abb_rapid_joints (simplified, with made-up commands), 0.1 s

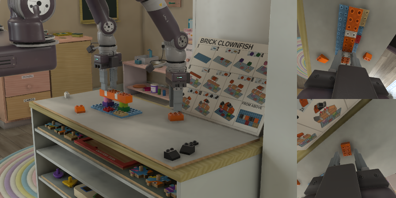R joints 5 58 28 59 0 35 22, 538 -229 60, 0 0 -100, -45 -89 0, 46. L joints -21 46 22 89 -1 22 -65, 443 39 95, 0 0 -100, -100 -4 0, 31. Torso joints 798. Base. Camera -455 -1345 472, 60 76 -25, 79 -62 -1
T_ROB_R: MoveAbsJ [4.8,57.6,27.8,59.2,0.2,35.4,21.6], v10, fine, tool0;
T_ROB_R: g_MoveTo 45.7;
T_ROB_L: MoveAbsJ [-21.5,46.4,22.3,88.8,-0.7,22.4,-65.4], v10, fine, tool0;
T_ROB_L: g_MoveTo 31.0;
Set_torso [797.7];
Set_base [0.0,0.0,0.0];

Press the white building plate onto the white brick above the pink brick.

T_ROB_R: MoveAbsJ [4.8,58.3,27.6,58.8,0.2,35.4,21.6], v30, fine, tool0;
T_ROB_L: MoveAbsJ [-21.5,46.8,22.4,88.6,-0.5,22.1,-65.8], v30, fine, tool0;
T_ROB_L: g_MoveTo 0.0;
Set_torso [796.8];
Set_base [0.2,-0.1,0.0];
